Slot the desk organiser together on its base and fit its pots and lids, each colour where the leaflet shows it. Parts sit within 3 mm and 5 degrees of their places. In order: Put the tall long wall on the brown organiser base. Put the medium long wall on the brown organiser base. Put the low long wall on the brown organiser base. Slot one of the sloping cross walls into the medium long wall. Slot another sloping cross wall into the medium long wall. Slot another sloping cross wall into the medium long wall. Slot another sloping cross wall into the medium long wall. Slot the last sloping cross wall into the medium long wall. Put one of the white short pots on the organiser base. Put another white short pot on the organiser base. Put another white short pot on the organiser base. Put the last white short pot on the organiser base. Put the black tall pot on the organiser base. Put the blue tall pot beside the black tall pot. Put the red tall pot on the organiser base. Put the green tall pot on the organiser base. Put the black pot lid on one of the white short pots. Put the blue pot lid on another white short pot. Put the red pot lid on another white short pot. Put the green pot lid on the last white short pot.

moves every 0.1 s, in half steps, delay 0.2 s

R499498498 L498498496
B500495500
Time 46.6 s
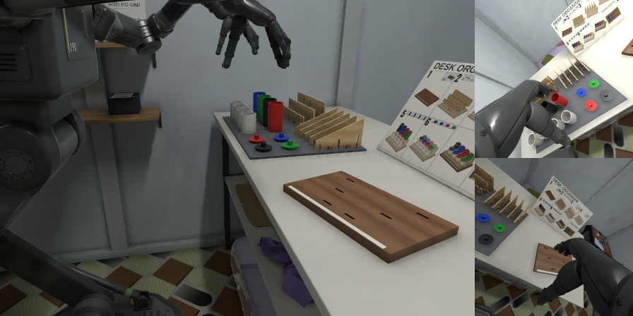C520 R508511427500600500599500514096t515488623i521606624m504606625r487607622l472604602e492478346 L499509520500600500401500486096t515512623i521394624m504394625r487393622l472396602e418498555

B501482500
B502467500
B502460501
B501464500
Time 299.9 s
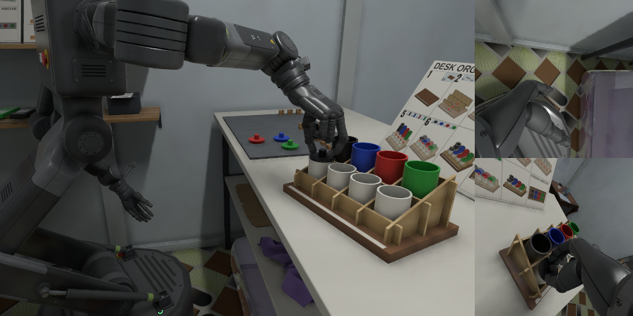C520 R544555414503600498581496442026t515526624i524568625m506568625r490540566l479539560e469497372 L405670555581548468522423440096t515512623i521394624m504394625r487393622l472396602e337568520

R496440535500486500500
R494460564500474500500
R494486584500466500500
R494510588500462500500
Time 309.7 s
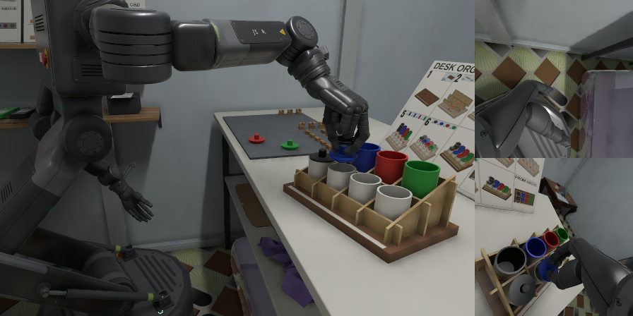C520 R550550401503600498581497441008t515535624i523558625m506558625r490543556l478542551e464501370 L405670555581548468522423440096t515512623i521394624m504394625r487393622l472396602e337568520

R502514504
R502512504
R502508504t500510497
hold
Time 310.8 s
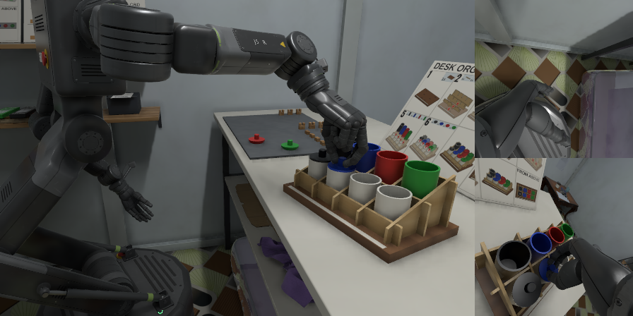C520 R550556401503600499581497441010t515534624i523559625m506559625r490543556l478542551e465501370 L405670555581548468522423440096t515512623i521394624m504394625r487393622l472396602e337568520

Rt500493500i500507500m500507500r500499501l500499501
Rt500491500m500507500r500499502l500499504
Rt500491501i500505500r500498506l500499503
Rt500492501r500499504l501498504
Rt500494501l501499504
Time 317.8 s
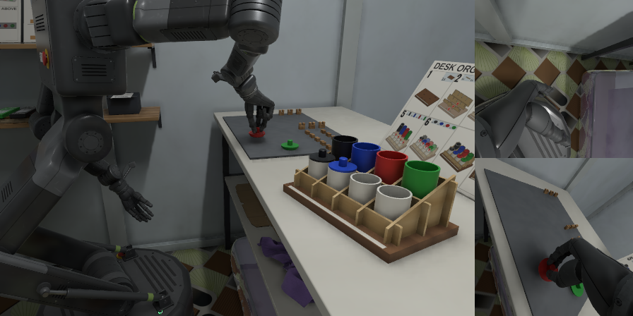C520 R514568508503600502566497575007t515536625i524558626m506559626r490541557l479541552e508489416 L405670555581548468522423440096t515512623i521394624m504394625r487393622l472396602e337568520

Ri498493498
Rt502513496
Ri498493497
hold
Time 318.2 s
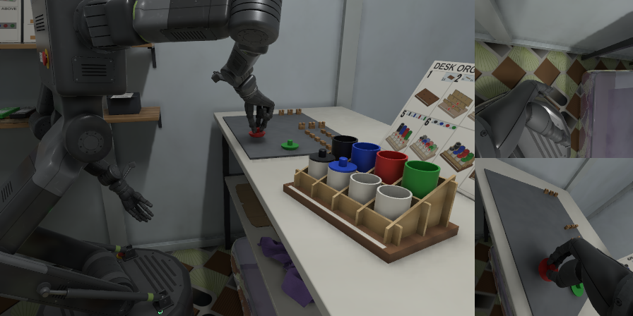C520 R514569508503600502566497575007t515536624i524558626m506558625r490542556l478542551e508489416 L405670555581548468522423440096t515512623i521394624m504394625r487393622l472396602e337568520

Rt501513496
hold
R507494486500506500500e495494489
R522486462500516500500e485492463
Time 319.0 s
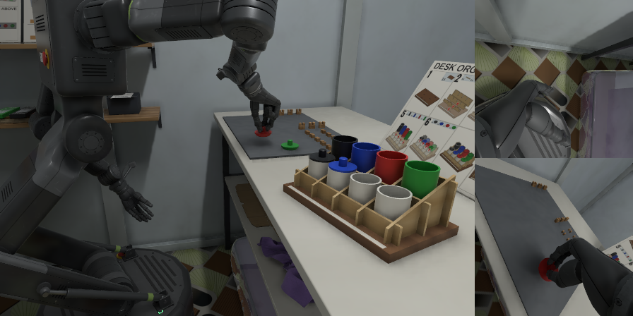C520 R520565498503600502575496566007t515536624i524558625m506558625r490542556l478542551e505488409 L405670555581548468522423440096t515512623i521394624m504394625r487393622l472396602e337568520

R561460392500540500500
R557460393498540501500
R552462391498540501500
R546460392497540499500
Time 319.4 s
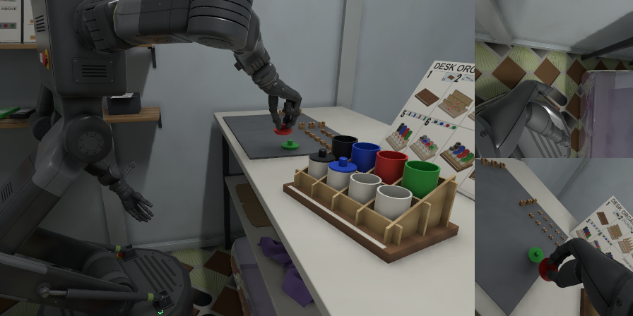C520 R533557475503600502591496542007t515536624i524558625m506558625r490542556l478542551e492490390 L405670555581548468522423440096t515512623i521394624m504394625r487393622l472396602e336568519

R542460389497540499500
R537460387500542500500
R531460388500540500500
R528460387498540501500
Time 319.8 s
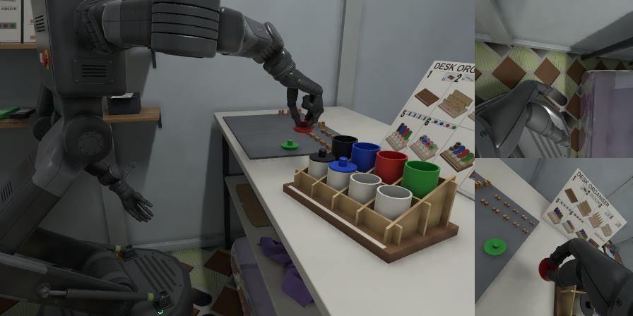C520 R542549451504600501599496515007t514536624i524558625m506558625r490542556l478542551e480494379 L405670555581548468522423440096t515512623i521394624m504394625r487393622l472396602e336568519

R528460387497540499500e458520479
R528460387498540501500e462518480
R526460387498540501500e469518485
R526462387498540501500
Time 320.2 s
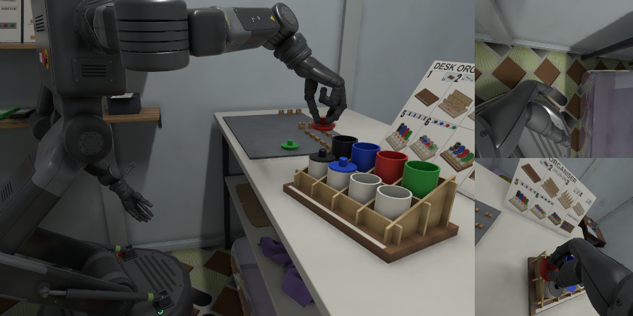C520 R548541427504600500599496486007t514536624i524558625m506558625r490542556l478542551e470498372 L405670555581548468522423440096t515512623i521394624m504394625r487393622l472396602e337568520

R527460389499540498500
R528460387497540499500
R526482396497536499500
R523522413498532501500e496508500
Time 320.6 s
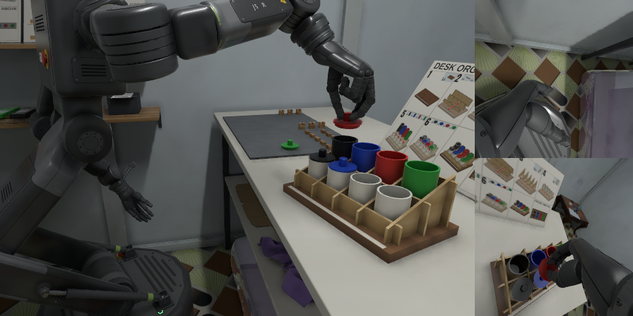C520 R553533403503600499591497459007t514536624i524558625m506558625r490542556l478542551e465500370 L405670555581548468522423440096t515512623i521394624m504394625r487393622l472396602e337568520

R515558441498522501500
R508576474499510498500
R500564496
R499532503
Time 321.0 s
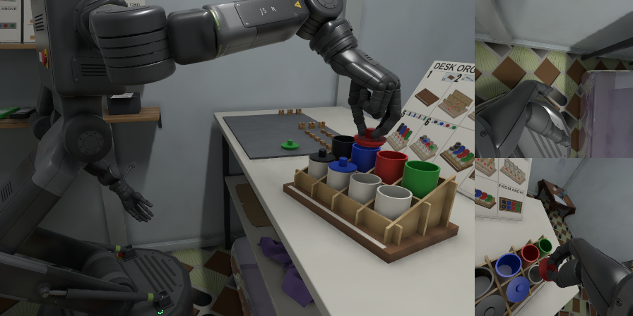C520 R557539387502600498581497442007t514536624i524558625m506558625r490542556l478542551e464501370 L405670555581548468522423440096t515512623i521394624m504394625r487393622l472396602e337568520

hold
hold
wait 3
R502496504
Rt500513495i499492497m500495498
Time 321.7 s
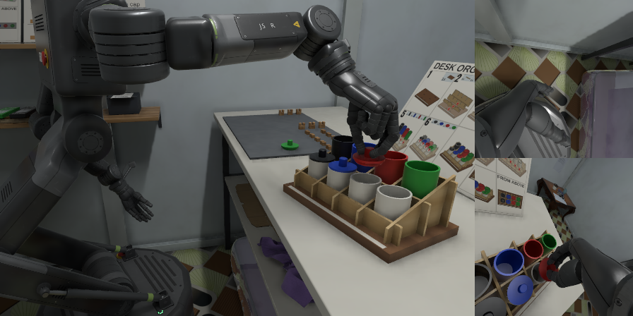C520 R557546387503600498581496442007t514536624i524558625m506558625r490542556l478542551e463501369 L405670555581548468522423440096t515512623i521394624m504394625r487393622l472396602e337568520

hold
hold
R500514504
R500528504
R499532503
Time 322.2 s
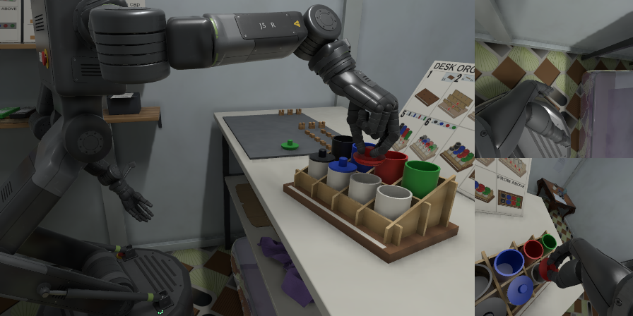C520 R557546387503600498581496442007t513536624i525557625m506558625r490542556l478542551e463501369 L405670555581548468522423440096t515512623i521394624m504394625r487393622l472396602e337568520

R501528502
R499522503t502513496i498493498
R500516504
R500514504
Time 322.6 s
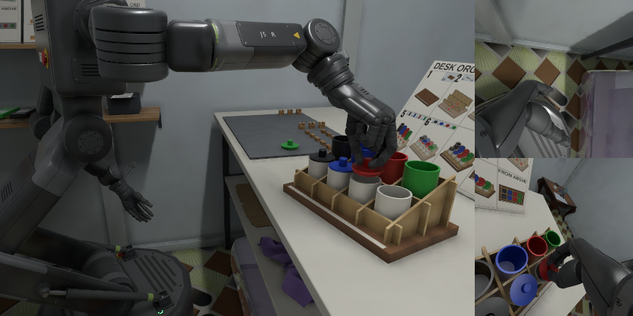C520 R557552387503600498581496442007t513536624i525557625m506558625r490542556l478542551e463501369 L405670555581548468522423440096t515512623i521394624m504394625r487393622l472396602e337568520

R501514502
R501508502
hold
hold
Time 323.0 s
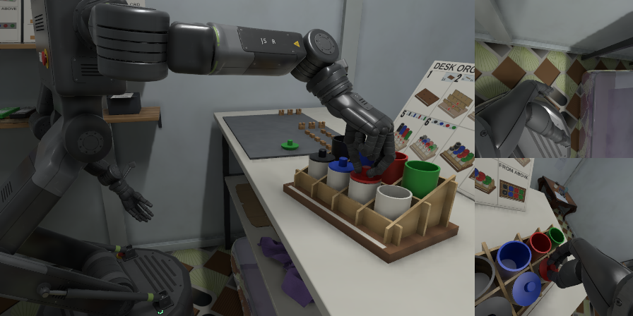C520 R557556387503600498581496442007t513536624i524557625m506558625r490542556l478542551e464500369 L405670555581548468522423440096t515512623i521394624m504394625r487393622l472396602e337568520

hold
Rt502510497i498494498m500496499
Rt501503499i499498499m500499499
Rt500499500i500501500m500501500
Rt500499500i500501500m500501500
Rt500498500i500502500m500502500
Rt500497500i500502500m500502500
Rt500494500i500507500m500506500r500499501l500499501
Rt501490500i500508500m500507500r500497503
Rt502490501r500498506l501498505
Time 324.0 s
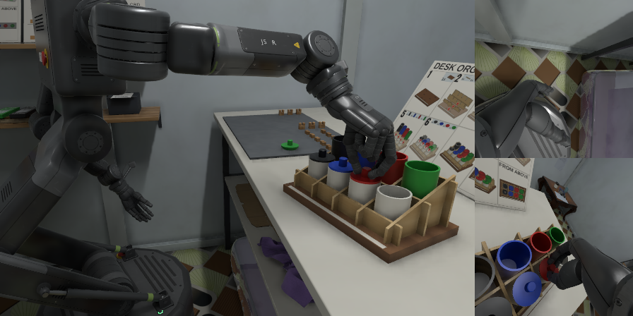C520 R557556387503600498581496442012t513534624i524560626m506561625r490542556l478542551e464500370 L405670555581548468522423440096t515512623i521394624m504394625r487393622l472396602e337568520

Rt502491501l501499504
Rm501500500l501498504
Rt501495500r500500502l500499504
R501498502i500499500r500500502
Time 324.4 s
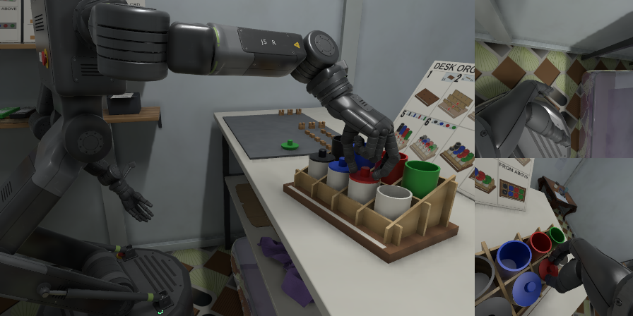C520 R557556387503600498581496442028t515525624i524568626m506568625r490540562l479540555e464500370 L405670555581548468522423440096t515512623i521394624m504394625r487393622l472396602e337568520

R501496502t501498500r500500502
R501494502t500502500r500500502
Rt500504500r500500502
Rt499504500
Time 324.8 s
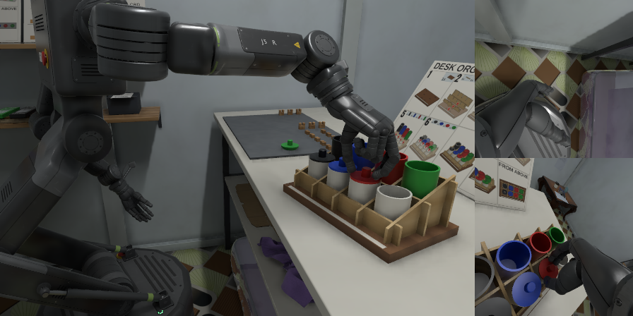C520 R557556387503600498581496442031t516521624i524567626m507567625r490540564l478539559e464500369 L405670555581548468522423440096t515512623i521394624m504394625r487393622l472396602e337568520

hold
hold
hold
R500466504
R499434507e497504499
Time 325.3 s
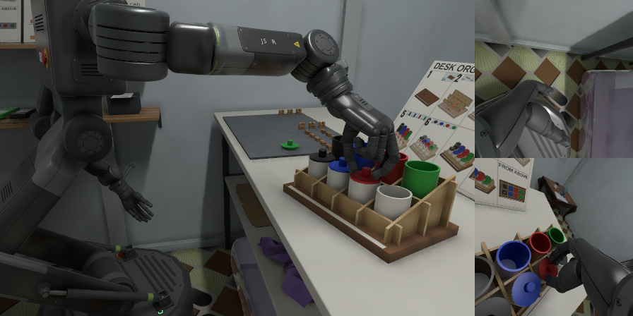C520 R557555387503600498581496442026t515526624i524567626m507567625r490540566l478539559e463500369 L405670555581548468522423440096t515512623i521394624m504394625r487393622l472396602e337568520

R496410521500494500500e500504500
R494412540499486503500e505502502
R491446568498474501500e505498502
R488490586498466501500e503500501
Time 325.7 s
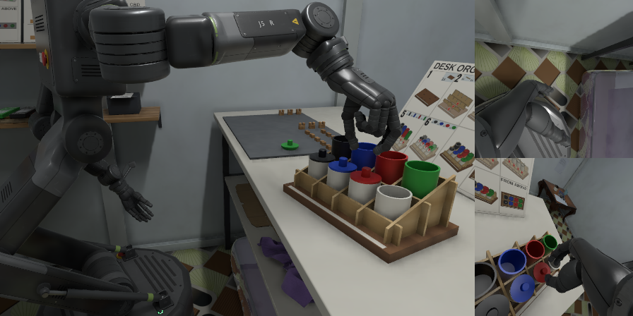C520 R556542390503600498583496444026t515526624i524567626m507567625r490540566l478539559e463501369 L405670555581548468522423440096t515512623i521394624m504394625r487393622l472396602e337568520

R483516595500462500500e500500500
R484520597501460502500e505498502
R483520600501460502500e511496504
R485520599500460500500
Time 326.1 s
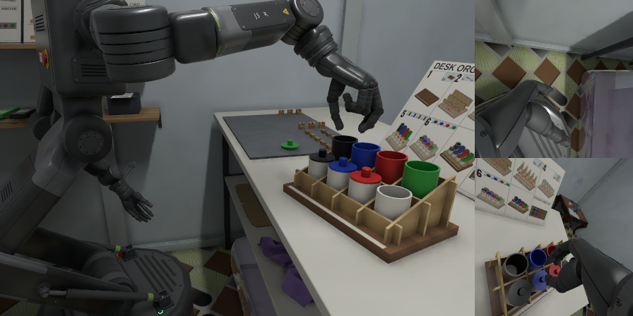C520 R554540407504600498594496465026t515526624i524567626m507567625r490540566l478539559e464501370 L405670555581548468522423440096t515512623i521394624m504394625r487393622l472396602e337568520

R484520597500462500500
R484518597500462500500
R484518597502462499500
R484520597503460501500
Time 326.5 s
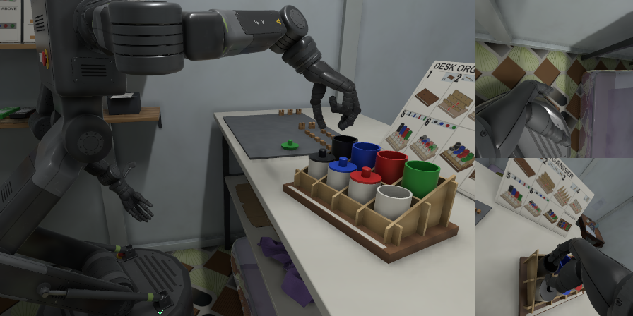C520 R550544426504600499600496493026t515526624i524567626m507567625r490540566l478539559e468499372 L405670555581548468522423440096t515512623i521394624m504394625r487393622l472396602e337568520

R484518597501460502500
R484518597500462500500
R482518598500462500500
R482520598500462500500
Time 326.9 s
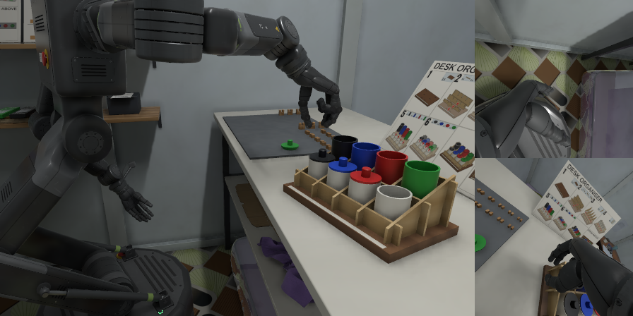C520 R547548446503600500598497520026t515526624i524567626m507567625r490540566l478539559e475495375 L405670555581548468522423440096t515512623i521394624m504394625r487393622l472396602e337568520

R484520597500462500500
R486520596502462499500
R486518596502460499500e550482548
R483518595500460500500e551480554
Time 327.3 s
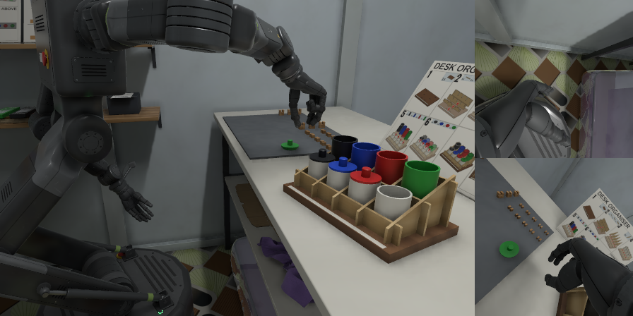C520 R543553466503600501589497546026t515526624i524567626m507567625r490540566l478539559e485492383 L405670555581548468522423440096t515512623i521394624m504394625r487393622l472396602e337568520

R483524595500462500500e549484561
R485534590500466500500e547490562
R489550564502476499500
R495560533502488499500
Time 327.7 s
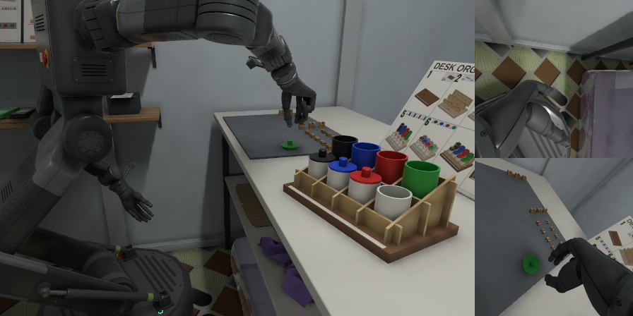C520 R540558485503600502573497569026t515526624i524567626m507567625r490540566l478539559e495489394 L405670555581548468522423440096t515512623i521394624m504394625r487393622l472396602e337568520

R499542507501496502500
R501516502
hold
R499498503
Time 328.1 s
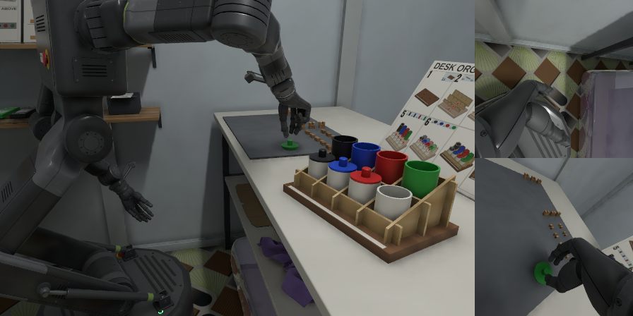C520 R539567491502600502566497575026t515526624i524567626m507567625r490540566l478539559e501490402 L406670555581548468522423440096t515512623i521394624m504394625r487393622l472396602e336568519

hold
R501504502
R501516502
R501526502
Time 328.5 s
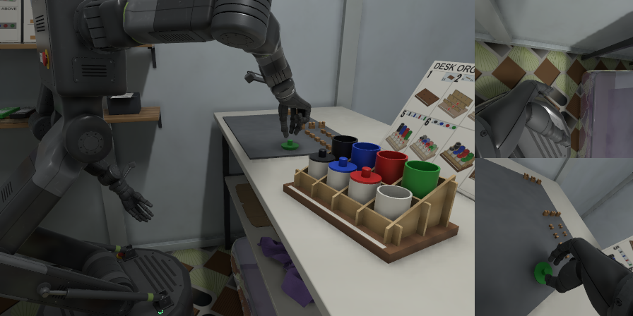C520 R539567491502600503566497575026t515526624i524567626m507567625r490540566l478539559e501490402 L405670555581548468522423440096t515512623i521394624m504394625r487393622l472396602e336568519

R499528503
R499522503t500504500i500494500m500495500
R501516502
Rt500504500i500494500m500495500
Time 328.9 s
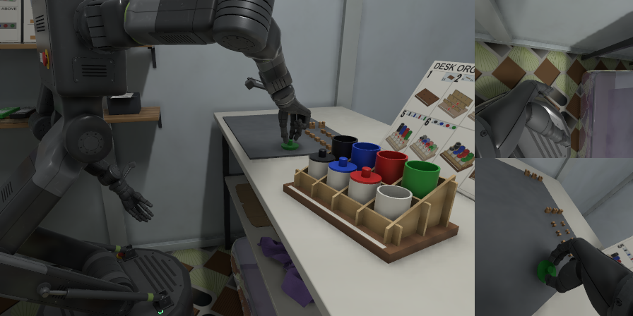C520 R539572491502600502566497575026t515526624i524567626m507567625r490540566l478539559e502491403 L405670555581548468522423440096t515512623i521394624m504394625r487393622l472396602e336568519

Rt500504500i500494500m500495500
Ri500494500m500495500
Rt500504500i500493500m500495500
Rt500504500i499493499m500494499
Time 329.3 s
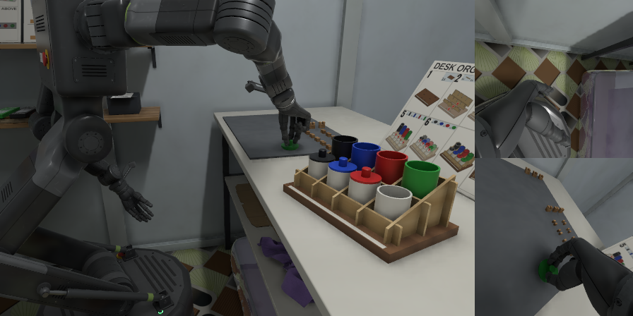C520 R539574491502600503566497575013t515531624i524559626m507560625r490540566l478539559e502492404 L405670555581548468522423440096t515512623i521394624m504394625r487393622l472396602e336568519

Rt500502499i499498499m499498499
R498500501t501507498i499497498m499497498r500500499l501501499
Rt501513496i498495498m499496498r500500497l501501497
Rt501514496i498494498m500495498
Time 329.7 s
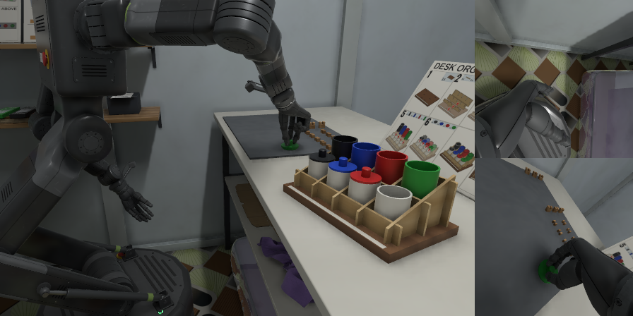C520 R539574491502600503566497575010t515531625i524555626m506557625r490540566l478539559e502492404 L405670555581548468522423440096t515512623i521394624m504394625r487393622l472396602e336568519

Ri498493497r500500497
R501488502i499492497m500494497r500500497l500500498
R501468502l500500498
R499462503r500500497l500500498
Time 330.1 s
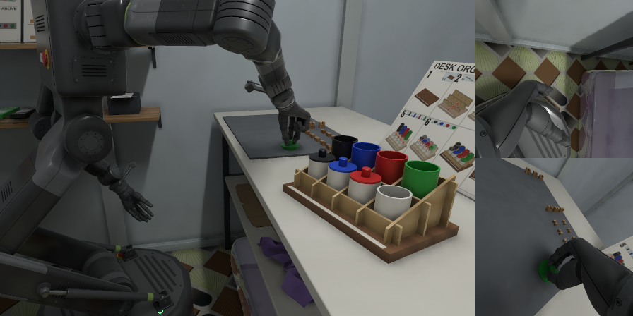C520 R539574491502600502566497575008t515533624i523555626m506557625r490540562l479540556e502492404 L405670555581548468522423440096t515512623i521394624m504394625r487393622l472396602e336568519

R499476503i498494498r500500497l500501498
R499492503
Rr500501498l500501498
hold
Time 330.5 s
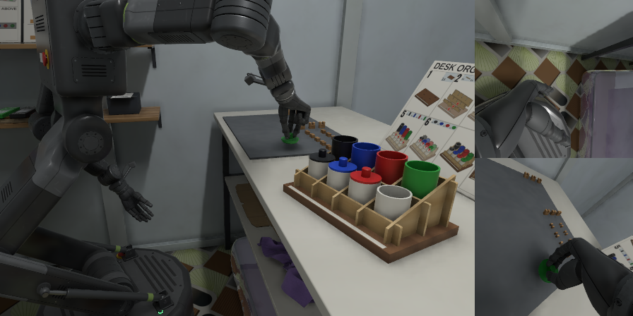C520 R539569491502600503566497575007t515533624i524554625m506557625r490540559l479540553e501491402 L405670555581548468522423440096t515512623i521394624m504394625r487393622l472396602e336568519

R502494504
R500468504r499501499l500501499e498484495
R501438497500502500500e488478483
R506420469499512498500
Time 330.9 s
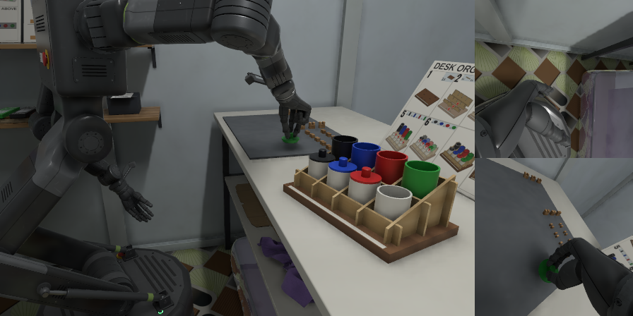C520 R539568491502600502566497575007t515533624i524554626m506557625r490541557l478541552e501491402 L405670555581548468522423440096t515512623i521394624m504394625r487393622l472396602e336568519

R513418437500522500500r500501499
R519442410500532500500
R522462398500536500500
R523478395498538501500
